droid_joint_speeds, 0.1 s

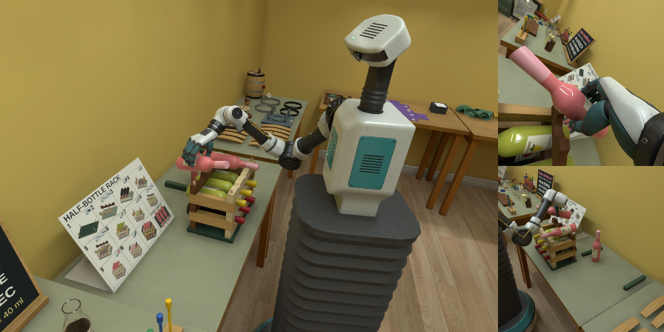R joints 22 31 110 71 -81 -29, 510 -216 295, 18 29 -94, 58 74 34, 51, tips 15 13 124, 21 79 125, 4 79 125, -12 78 122, -27 88 110. Torso joints 441. Base. Camera 285 865 902, 2 -88 -48, -99 -7 7

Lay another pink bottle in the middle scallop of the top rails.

[-0.17, 0.39, 0.22, 0.21, -0.07, -0.44, 0.62, 0.000, 0.000, 0.000, 0.000, 0.000, 0.000, 0.000, 0.000, 0.000, 0.000, 0.000, 0.000, 0.000, 0.000, 0.000, 0.000, 0.000, 0.000, 0.00]
